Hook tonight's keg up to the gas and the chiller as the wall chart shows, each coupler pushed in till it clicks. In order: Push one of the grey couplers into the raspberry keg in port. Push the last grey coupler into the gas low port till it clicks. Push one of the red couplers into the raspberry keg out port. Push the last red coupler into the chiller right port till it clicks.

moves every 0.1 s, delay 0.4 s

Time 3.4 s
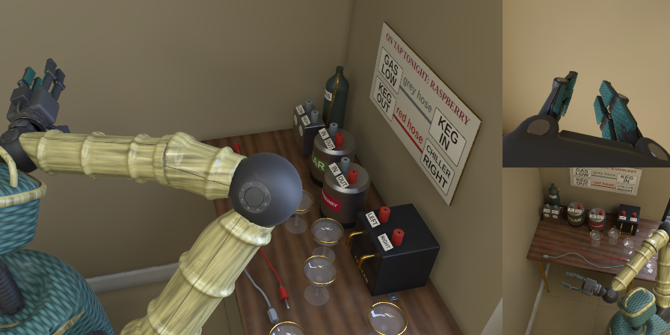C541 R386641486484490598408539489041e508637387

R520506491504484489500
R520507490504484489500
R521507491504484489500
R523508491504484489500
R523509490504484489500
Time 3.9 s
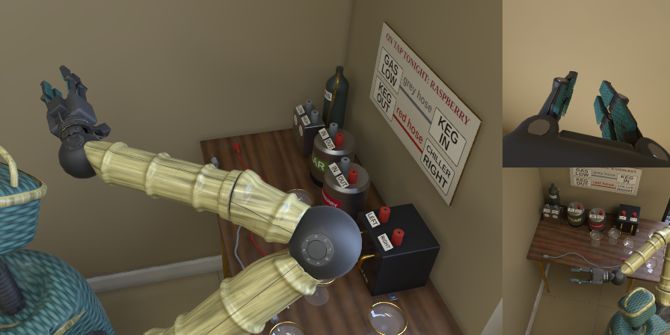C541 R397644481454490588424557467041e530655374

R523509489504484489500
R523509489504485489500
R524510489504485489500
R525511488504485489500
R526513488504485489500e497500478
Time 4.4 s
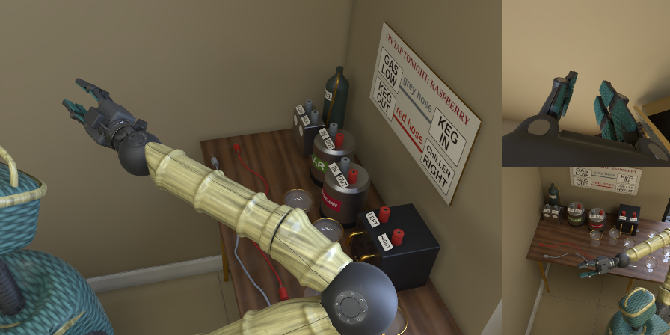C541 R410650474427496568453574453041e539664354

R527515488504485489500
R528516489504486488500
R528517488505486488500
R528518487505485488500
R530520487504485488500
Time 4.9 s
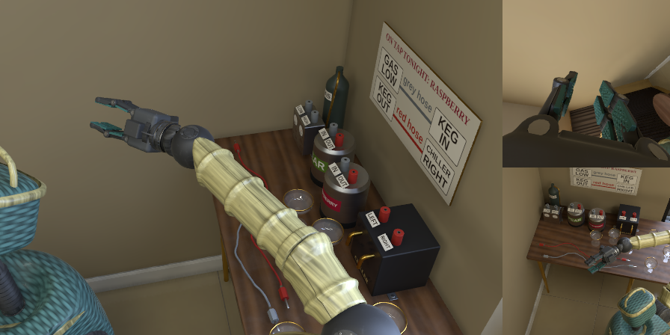C541 R425657467411507545482585451041e537663338

R531521487504486487500
R531522486505486487500
R532524486504486487500
R533526487504486487500
R534527486504486486500
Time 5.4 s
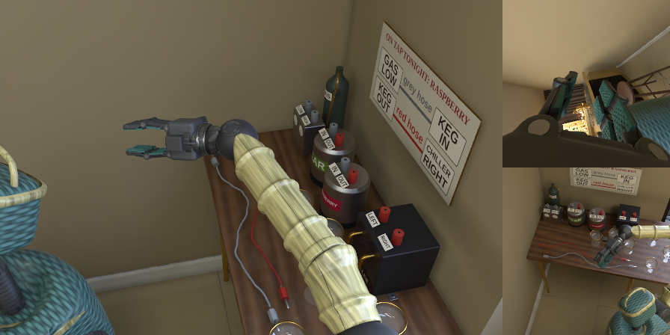C541 R442668459405525521514590459041e540669335

R535529485504486486500
R535531485503487485500
R535533485503487485500e505508501
R534535486503487485500e505508501
R534537486502488484500e504507500
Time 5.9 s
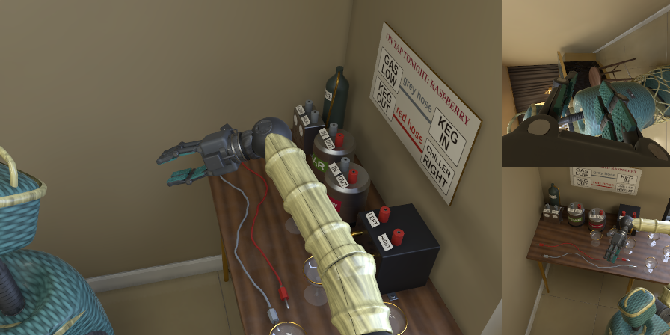C541 R459681451410544502541587472041e543673335

R533538486502488483500
R532539487501489483500
R531540488500489483500e498497498
R530540488500489482500e498497499
R527539489500490482500
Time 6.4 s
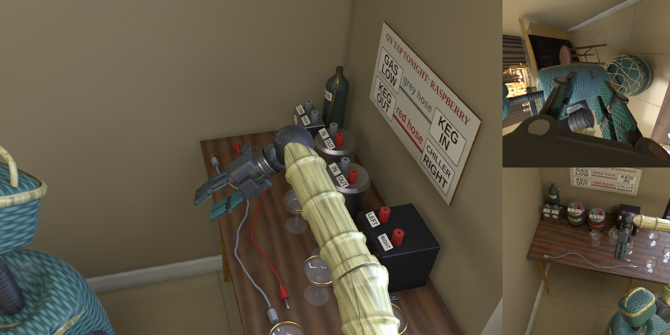C541 R478700442427566486568573489041e545678333

R525539490499490482500
R524540491498490482500
R521539493497491482500
R519538494497491482500e501498510
R517537494496491482500e502498512
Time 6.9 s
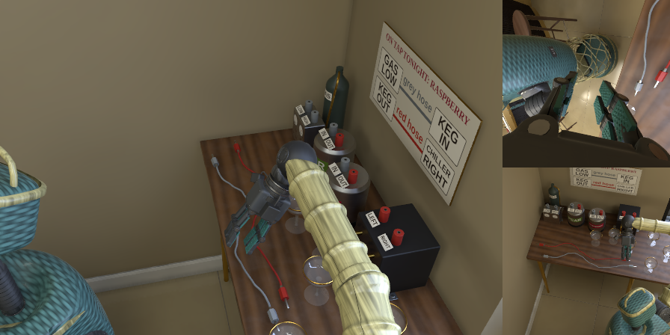C541 R495722435454585473587549504041e546679332

R515537495495491482500e501496516
R513535496495491483500
R510534497495491484500
R508530498495492485500e495484524
R506523499495494488500e492480522
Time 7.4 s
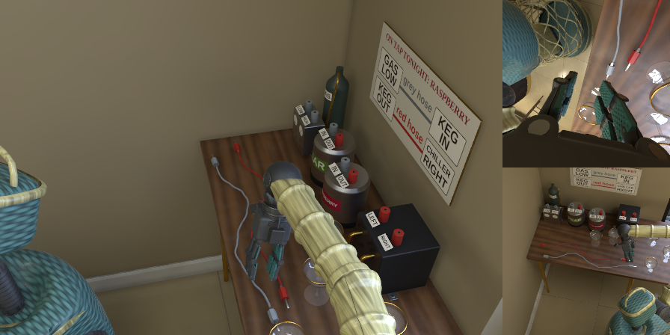C541 R506743430487591461596521517041e546679337

R503515500497496492500e491482517
R501507500499498496500
R500502500
hold
hold
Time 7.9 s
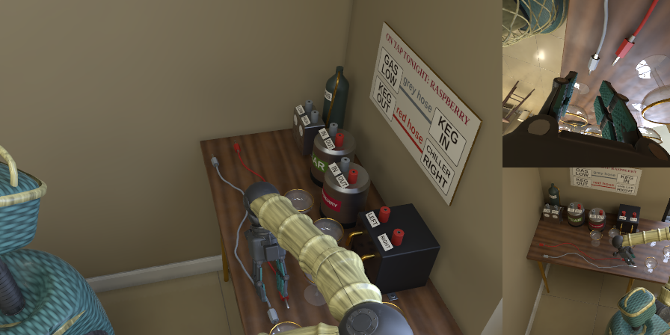C541 R510758428513587452596501529041e543671348

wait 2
R500508499
R501516498
R502525496
R502531495e507513505
R502531497500501500500e508514506
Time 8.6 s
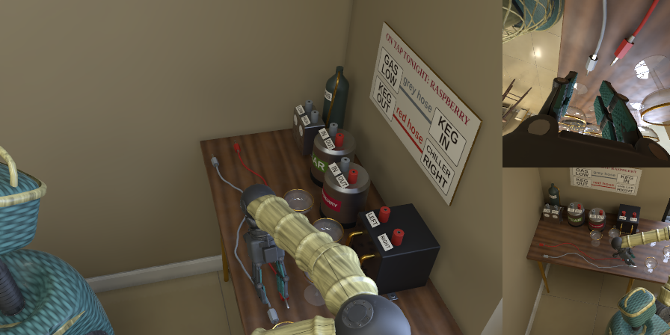C541 R510758428515587452596500529041e543671349

R501527498e506511507
R500520499e504508506
R499515500e503506505
R499508501e502503503
R499504500
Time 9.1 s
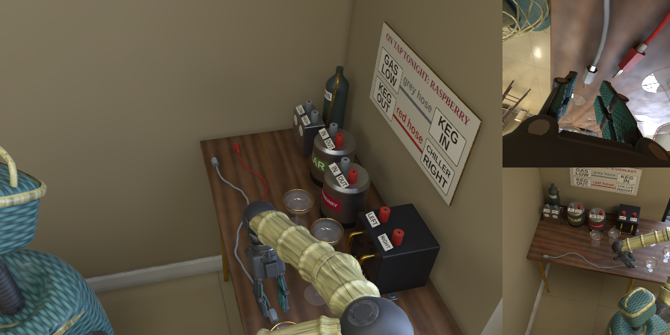C541 R512773426514586452596500528041e547677352

hold
R500504500500500500500
hold
hold
R500504500500500500490
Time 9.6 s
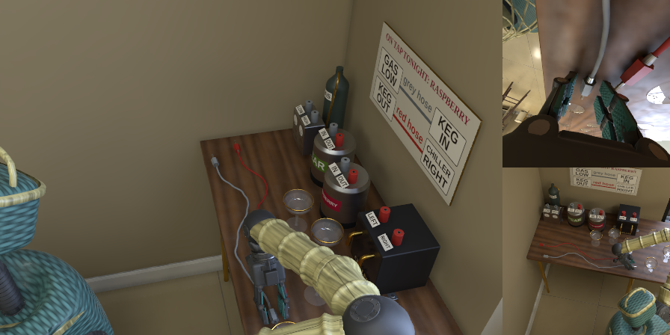C541 R512778426515586452596500528042e547678353

R500504500500500500490
R500505500500500500490
R500505500500500500490
R500505500500500500490
R501505499500500500490
R501505499500500500490
R501505499500500500490
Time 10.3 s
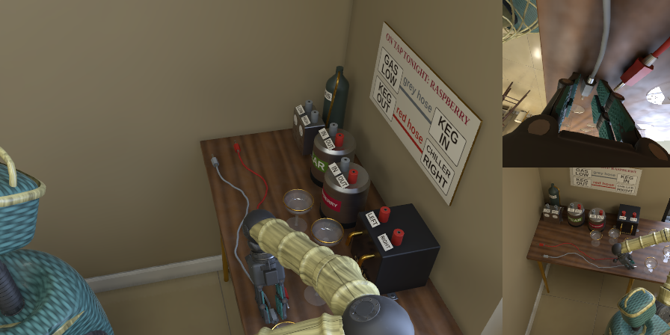C541 R511778426514587452596500529028e547678354

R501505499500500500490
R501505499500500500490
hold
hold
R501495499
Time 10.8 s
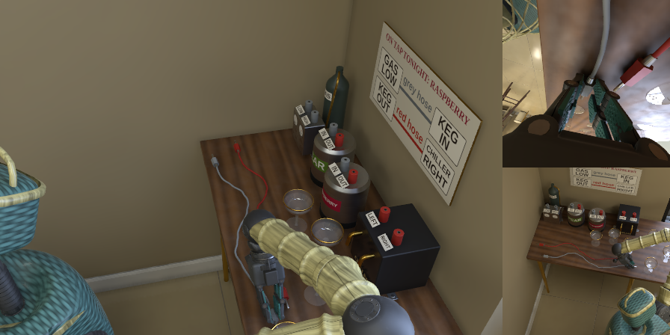C541 R511778426514587452596500529020e547678353

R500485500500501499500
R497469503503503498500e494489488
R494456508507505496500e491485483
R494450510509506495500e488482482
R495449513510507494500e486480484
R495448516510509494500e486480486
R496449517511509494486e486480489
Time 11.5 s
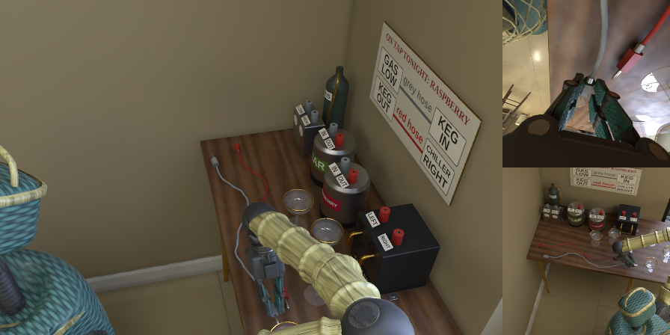C541 R510766428515589456597495525022e545674348

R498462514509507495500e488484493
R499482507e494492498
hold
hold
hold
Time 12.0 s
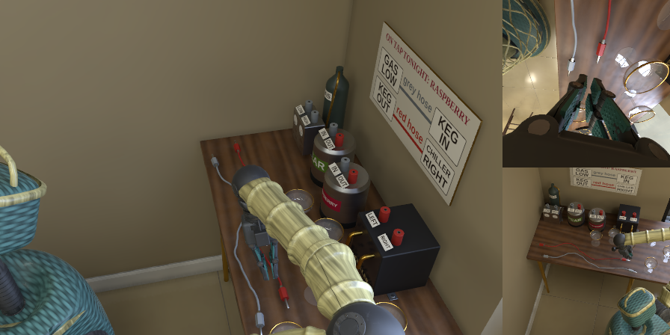C541 R508740436520594472598482508000e538663341

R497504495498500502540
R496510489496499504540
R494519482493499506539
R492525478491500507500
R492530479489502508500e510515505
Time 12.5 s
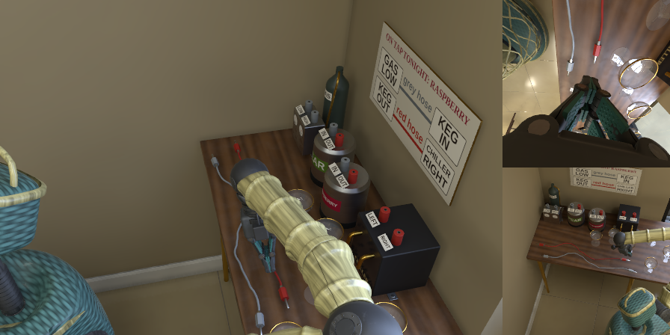C541 R508740435519594471598483508003e538663340

R493532483489503507500e511515511
R495527489491503505500
R497518493494502503500
R498509497
R499502499499501501500
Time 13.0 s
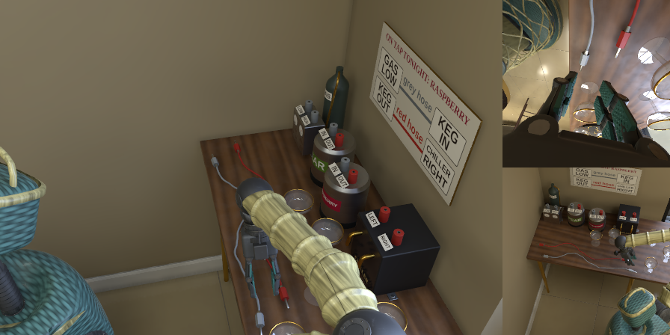C541 R505754425507589455600496508042e542670342

hold
R500500501500500500500
hold
hold
hold
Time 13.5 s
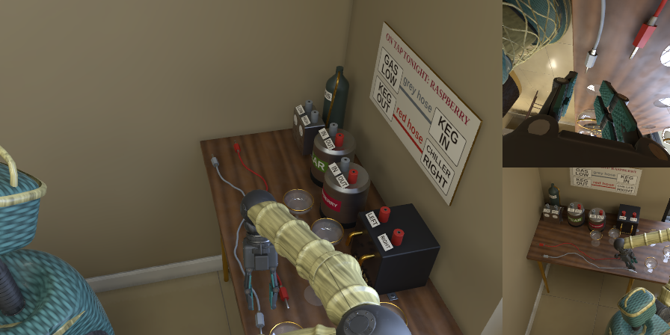C541 R504759423503586450600500506042e543671345

R499507500
R498515500
R498524500500499500500e506509509
R499530501e507511512
R499530501500499500500e506510512
R499525501e505508510
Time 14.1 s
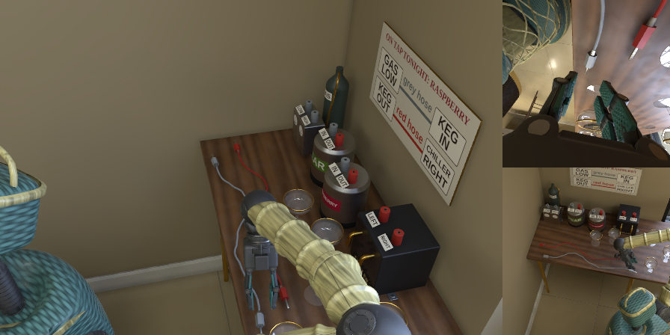C541 R504761423503587450600500506042e544672346

R499520500e504507507
R500515500e504507505
R499508500e502503502
R499503500
hold
